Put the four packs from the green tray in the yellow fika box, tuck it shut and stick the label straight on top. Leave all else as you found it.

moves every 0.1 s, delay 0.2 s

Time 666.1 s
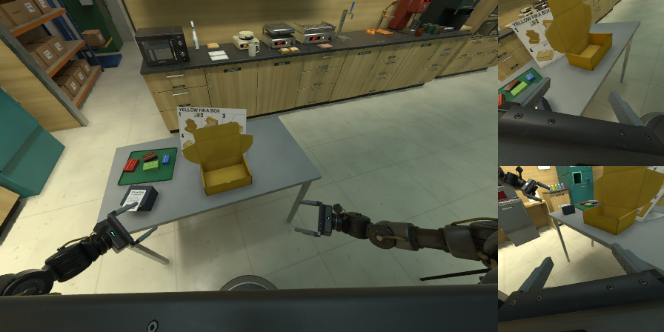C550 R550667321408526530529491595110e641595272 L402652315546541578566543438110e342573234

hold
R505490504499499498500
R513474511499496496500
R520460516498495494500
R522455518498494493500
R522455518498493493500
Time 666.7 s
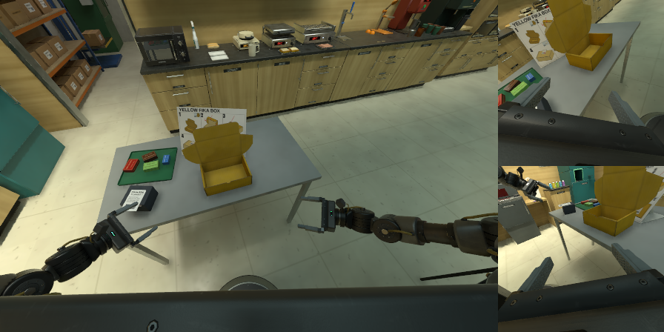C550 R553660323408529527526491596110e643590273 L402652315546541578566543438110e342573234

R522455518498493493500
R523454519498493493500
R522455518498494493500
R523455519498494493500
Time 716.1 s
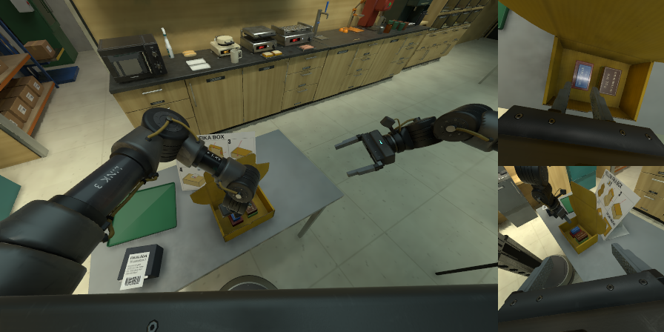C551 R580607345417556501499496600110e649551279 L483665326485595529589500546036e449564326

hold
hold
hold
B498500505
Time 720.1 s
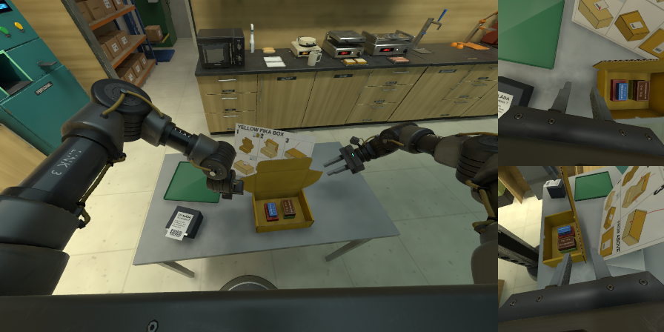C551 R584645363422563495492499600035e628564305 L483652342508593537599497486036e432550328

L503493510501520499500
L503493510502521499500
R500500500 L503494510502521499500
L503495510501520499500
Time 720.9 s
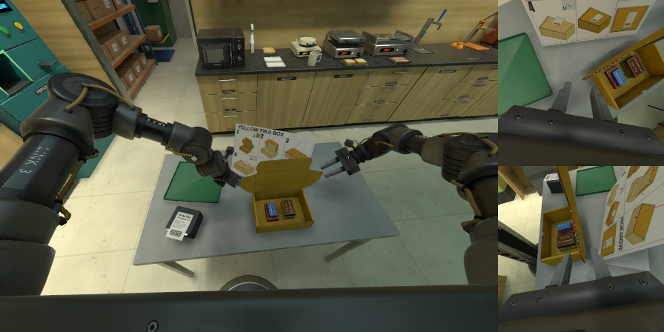C551 R583648363424564493490500600035e624567308 L485648350529591530576498435036e416546327

L503497505502520499500e495498499
L504497504502520499500e496497499
L504498503501520499500e497498499
L504498502501520499500e500500500
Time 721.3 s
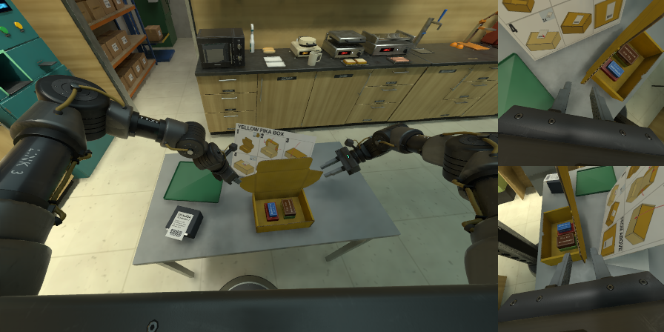C551 R583648363424564493490500600035e624566309 L487646353537590523556499417036e412547326

L504499502501520500500
L504500501501520500500
L504502500500519499500
L503501500500518499500
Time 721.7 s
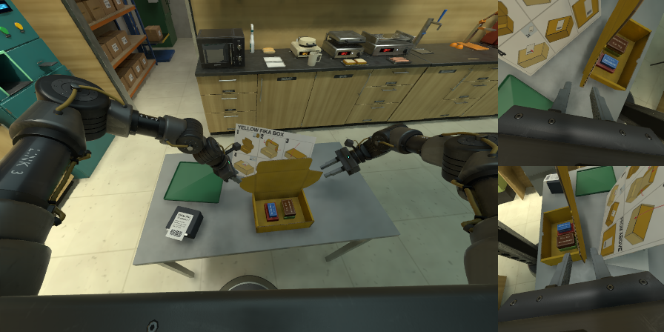C550 R583648363424564493490500600035e624567309 L488646354542590513530500405036e412547326

L502501500500512499500e500504501
hold
L500500499500501500500
hold
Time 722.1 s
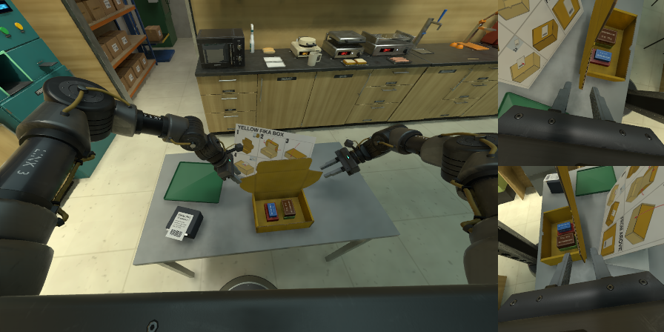C551 R583649363424564493490500600035e623567309 L490647354545589504510500400036e413548326

hold
R489510499500500500497 L506513500501499500496
R478519498499500500487 L513525501501499500486
R474522497 L515530500
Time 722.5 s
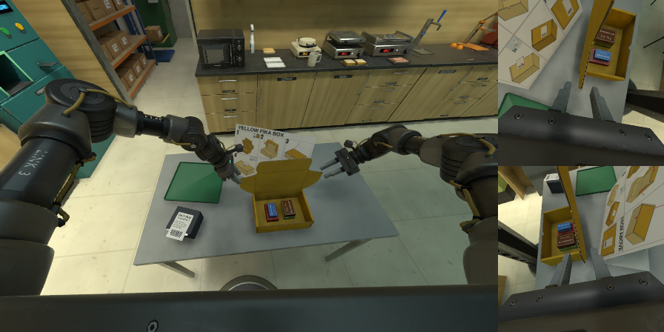C550 R583649363424564493490500600035e623567309 L490647354545589504509500400036e413548326

R480517498 L512523502
R489509499 L506513501
hold
R499499499
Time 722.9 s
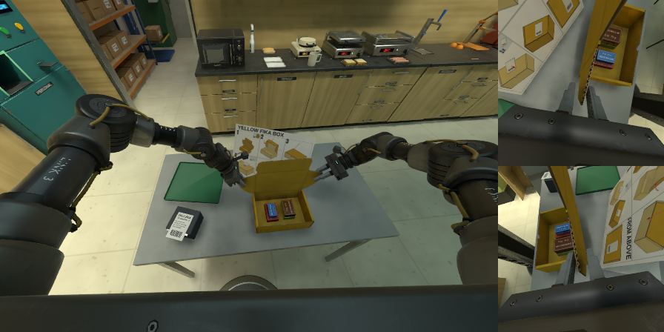C551 R574657362424564492490501599022e620572309 L495658354545589505510500401022e419557327

R500499499500500500478 L499500499500500500478
R500500500
L500500500
hold
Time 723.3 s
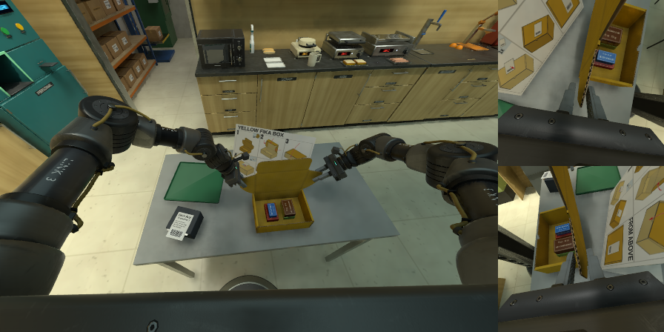C550 R573657362424564492490501600022e620573310 L495658354545589505510500401014e420558327

hold
hold
R500500499500502500500 L500500499500499500500
R500500498500508500500 L501500497500492500500
R500500496499516500500 L501500494499484500500
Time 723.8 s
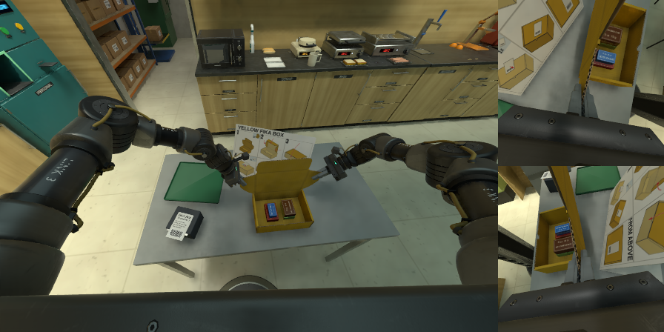C551 R573657362424564492490501599002e620573310 L495658354545589505510500401002e420558327

R500500494499520500500 L502500492499479500500
R499500494499521500500 L503499492499479500500
R499500494499521500500 L504499493498479500500
R498500495498521500500 L504499494498479500500
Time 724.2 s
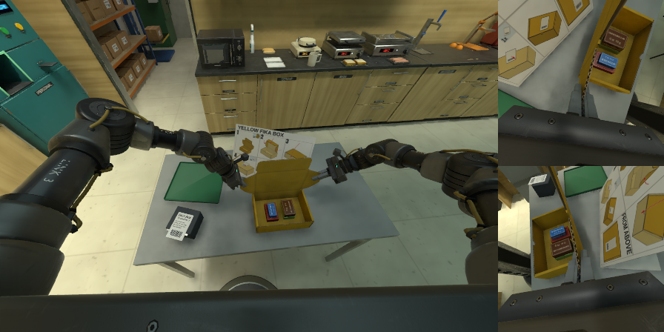C550 R573658361424565505508501600002e630575301 L495658352543589512528500404002e418559327

R498500495498522500500 L505500494498478500500
R497499495499522500500 L505499493499479500500e512501502
R497499494499521500500 L506499493499479500500e516501502
R497500494500521500500 L507499494499479501500
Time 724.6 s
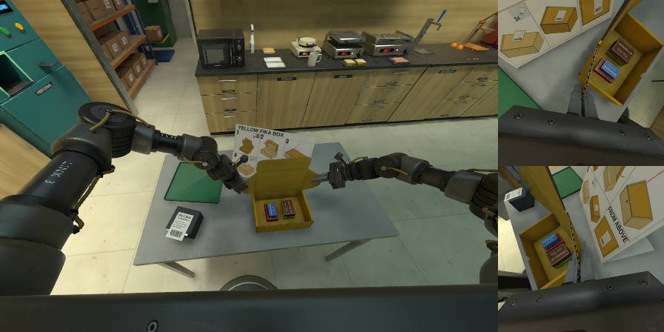C551 R573657359429566526537502593002e639578288 L497658350538590523554498416002e418561326

R497500495500521500500 L507500495499479501500
R496500495500520500500 L507500495500479501500
R495500495500520500500 L507500495500479501500
R495500495500520500500 L507500495500479501500
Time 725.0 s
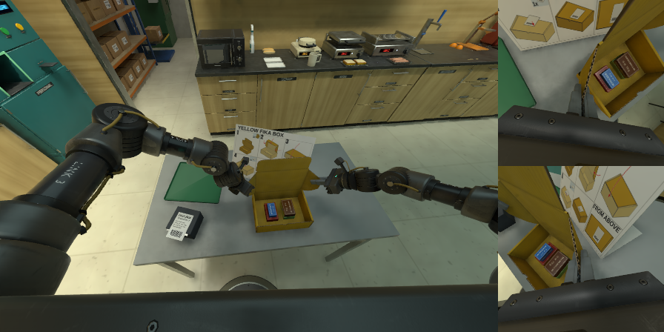C550 R572658357441566546563502578002e644580280 L499658347530590532576498435002e425562327

R494500496500520499500 L508500496499479501500
R494500496500521499500 L508500496499479501500
R494500497500521500500 L508500497500479501500
R494500497500520500500 L508500497500480501513
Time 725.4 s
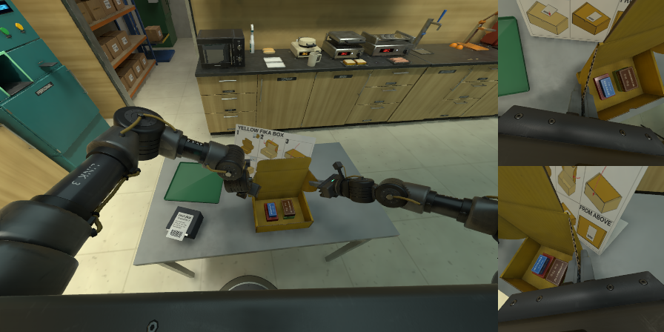C551 R570657355457567560582502557002e644583276 L502658345518590539592499460002e436564328

R494500498500520499500 L508500498500479501500
R494500499500519499500 L508500499501481500524
R494500499500517500500 L508498499505490500500
R494500499500514500500 L506497499509501500510
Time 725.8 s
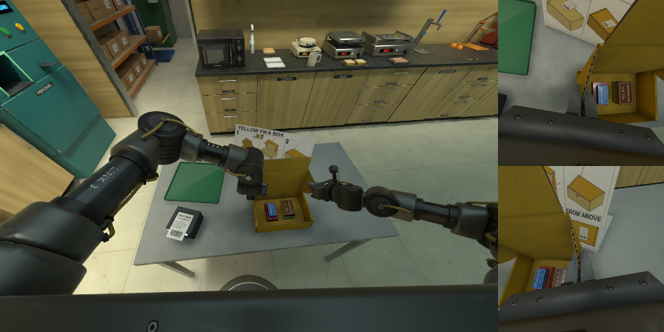C551 R568657354477567570595501530002e641589278 L505658344505590542599500488011e448567326

R494500499500512500500 L507498497510510500500e507497499
R494500499500511500500 L508500494509514499506
R495501497503507500500 L510502490507516499500
R496502494507502501500e493517493 L510503487507516499500
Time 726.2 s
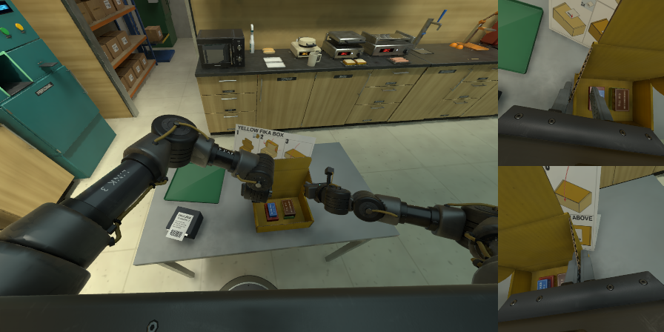C551 R566657354493567574600500509002e636595280 L508657344504586551600500492035e454567325

R498504490510499501500e492525485 L509504484507515498500
R499505487513499501500e488532480 L509506482506515498500
R501506486516499501500e485534477 L507507481506515498500
R500508486518499501500e484532476 L505510481506516497500
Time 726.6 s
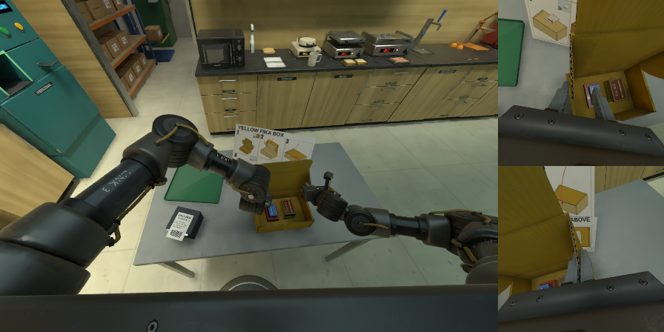C551 R565658352498561579600501502002e633602278 L512658339517580557596500471042e454568325

R501509486518500501500 L503511481506517496500e480506502
R500510487518500501500 L502512483506517496500e480503503
R500510488518500501500e485525475 L500512484506516495500e490497502
R500510489517500501500e484524474 L500511486505515495500e497496501
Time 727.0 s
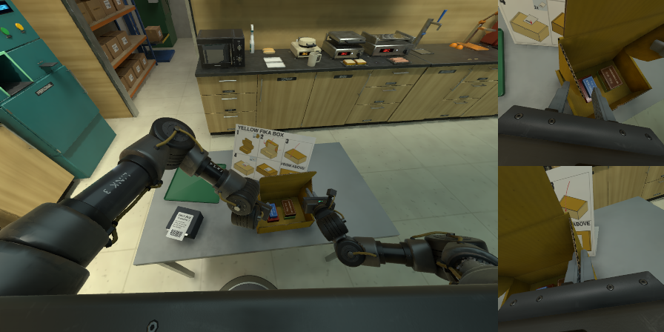C550 R566661347496540591600503503002e626615269 L514662332532574559587501451042e449571325

R500510489516500500500e483523474 L500511488504514495500e479516498
R500511489517499500500e480523475 L501512488504515495500e459539492
R499512490517499500500e476524475 L498513490505514495500e453547487
R498509493512500500500e480517482 L493503489504511496500e458536487
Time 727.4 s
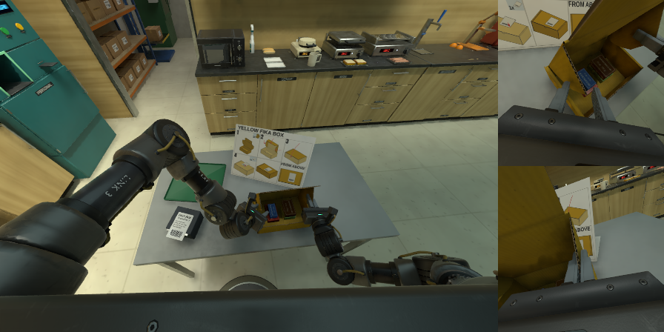C550 R567665342496518598600505503002e620624259 L514667326548568555575500434042e444573326

L487490486e459522489
L484474483500502499500e455511490
L483465483499501500493e451505490
L486456486498502501500e454496492
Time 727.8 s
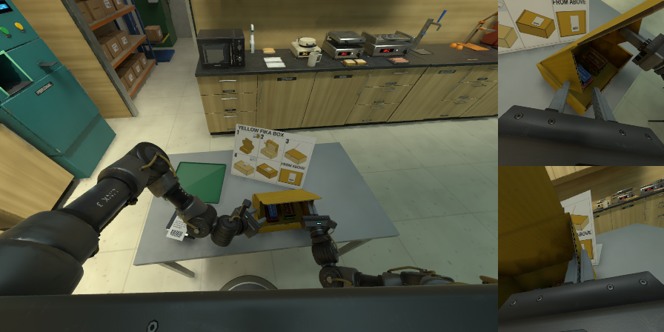C551 R567668339496501600600506504002e614630252 L511669321558564551566501424041e427587321

L490451489498503501486e462486496
L499447494498503501500e484467508
L507448498498503501491e516438524
L517451504499504501500e549410532
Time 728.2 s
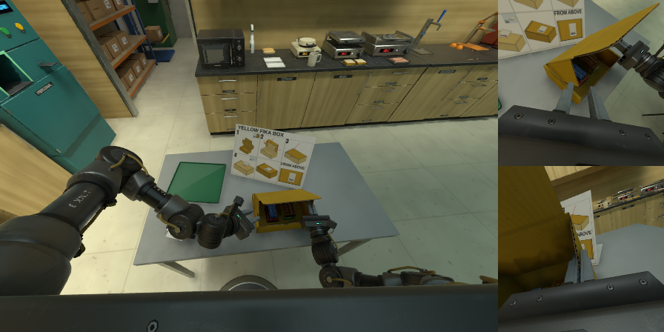C550 R567668339496501600600505504002e614630252 L505652315558565548564500423026e409586318

R501501500 L526458509499505502497e565403526
L535473514499507503500e561424514
L542485519499508504500e550454505
L545498521499508503500e539481501
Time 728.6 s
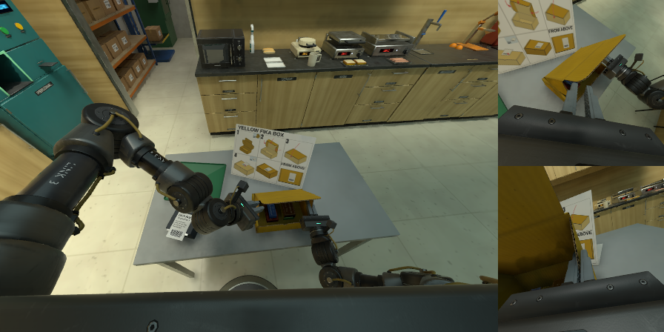C550 R567668339495501600600505505002e613630252 L511633316561566544559499419014e422557328

L545505521499509503500
L540508519499508502500
L532507515499507501500
L519504509
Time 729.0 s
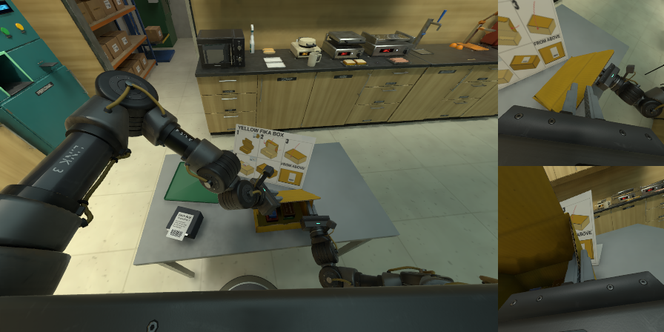C550 R567668339495501600600505505002e613631252 L529631323562570536550500413014e439546328

L508501504500502500500
hold
hold
hold
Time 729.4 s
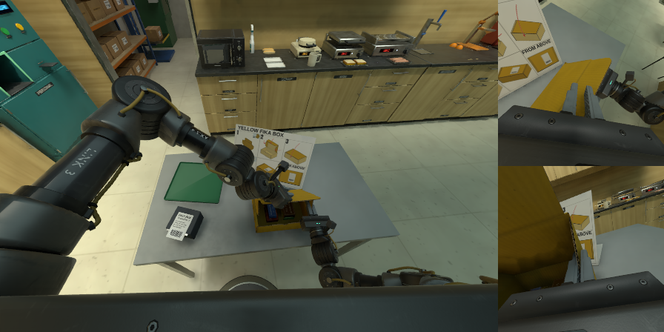C550 R567669339495501600600505505002e613631252 L537633327564571531544500410014e443548328

L499506494500500500486
L499511489
L500514485500498500500
L501514487500494500500
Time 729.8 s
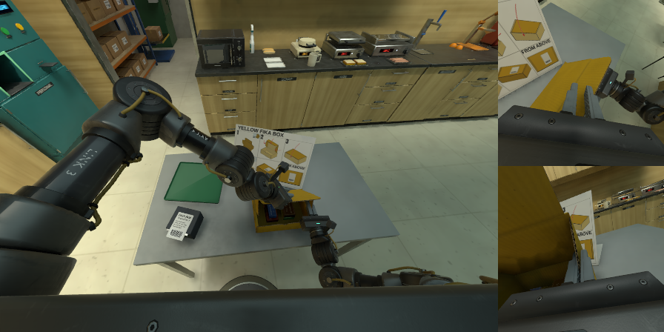C550 R567669339495501600600505505002e613631252 L537634326564571531544500410014e444548328

L501517486500492500500
L500519488501492500500
L499522491501492500500
L499522494500491499500e508529496
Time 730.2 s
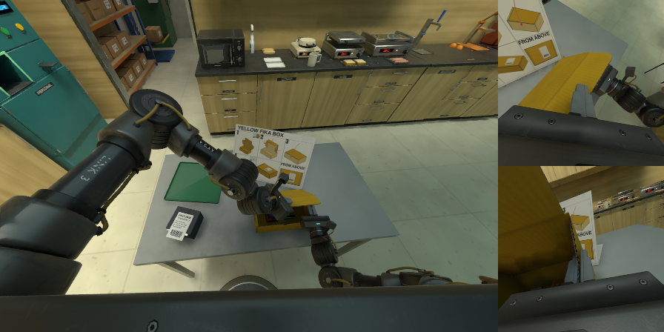C550 R567669339495500600600505505002e613631252 L538640321562570536551500414000e447555328

L498522497500491499500e502534495
L498521499500492500500e502532494
L499518501500492500500
L499517503500493500500
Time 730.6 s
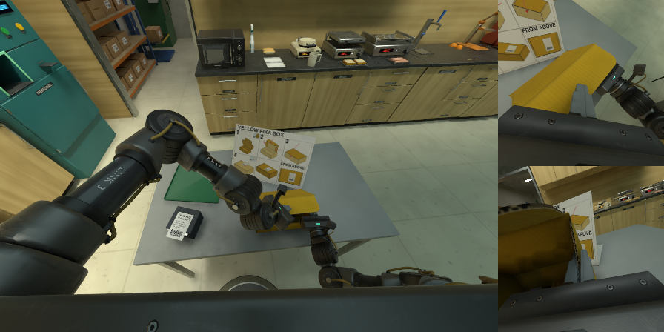C550 R567668339495500600600505505002e613631252 L538647318558569544561500420000e451565326

L499515504500493500500
L499514505500493500500
L499511506500494500500
L499510505500496500500
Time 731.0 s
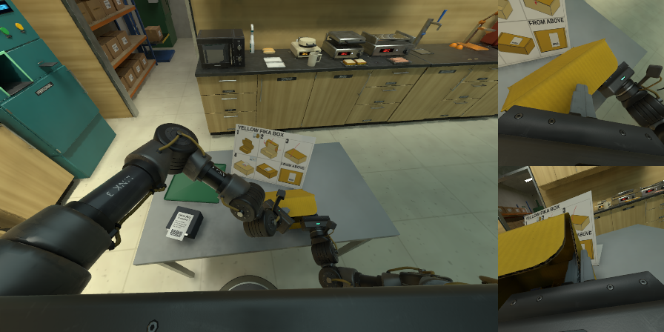C550 R567668339495500600600505505002e613631252 L537653320554568550568500427000e452573324

hold
L500503501
L500499498499502501500
L500495496499504501500
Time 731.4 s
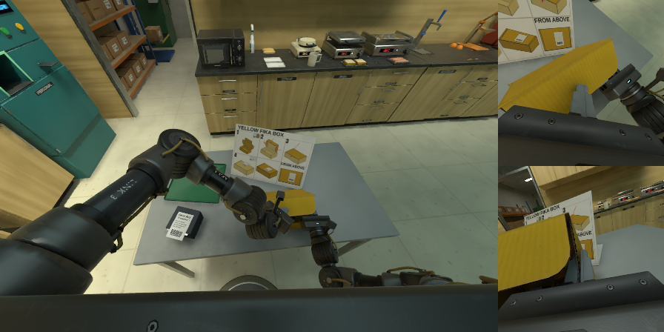C550 R567668339495500600600505505002e613631252 L537655321551568553572500430000e453577323

L500492495499506501500
R500500500500500500522 L500491496499506501500
L500494498
hold
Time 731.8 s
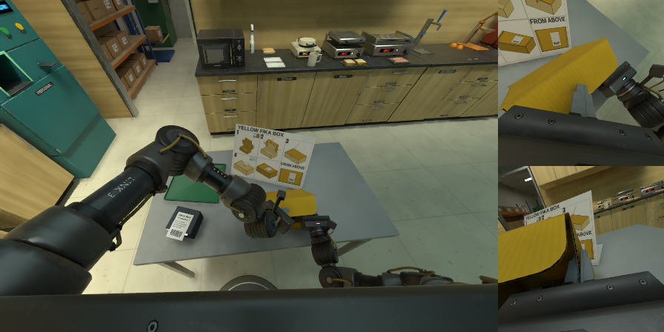C550 R567668339495500600600505505002e613631252 L537653319554569549567500426000e453575324

hold
hold
hold
R500500498
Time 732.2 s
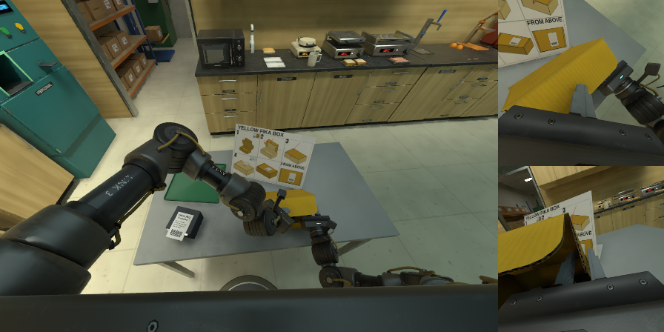C550 R567668339495500600600505505024e613631252 L537652319554569548566500425000e452573324

R501500488e501500488
R501500477e503501477
R501500469e503502469
R503500469499500500500e506500469
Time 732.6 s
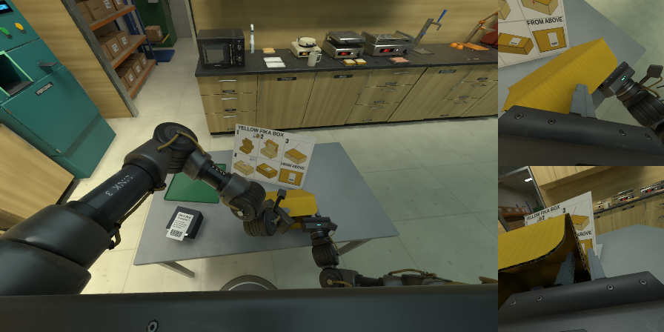C551 R567668336495500600600505505024e613631251 L537652319554569548566500425000e452573324

R513501473493497501500e523486471
R524501479487493503500e543470479
R531499488484491504500
R532497495483490504504 L500501500500500500500
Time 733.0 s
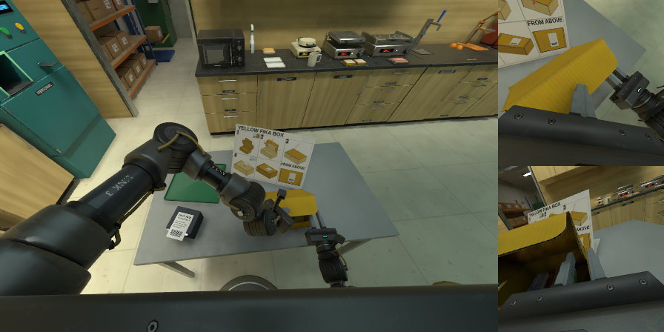C550 R570669325493507600600506507024e618630239 L538652319554569548566500425000e452573324

R529494506483489504500
R526492515482489503509
R522491525482489501500
R517489532482489500509
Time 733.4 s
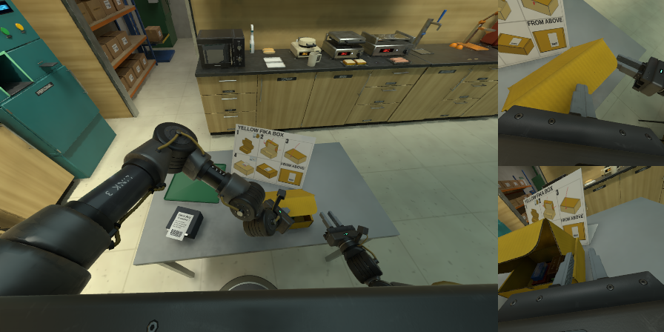C550 R582667324478528593597515518035e638611239 L537652319554569548566500425000e452573324

R510488539482490499500
R502489544482491498509
R493491547481491497500
R485493547481492496509
